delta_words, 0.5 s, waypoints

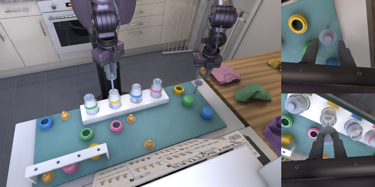R -100 431 502, 0 100 0, 64 0 77, 18. L 313 535 618, 0 100 0, 100 0 -5, 38. Base. Camera 670, 2 73 68, 100 -3 0

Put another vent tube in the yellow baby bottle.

R right 1 down 49 tipaway 0 close 17 L left 1 down 26 tipaway 0 B500500500
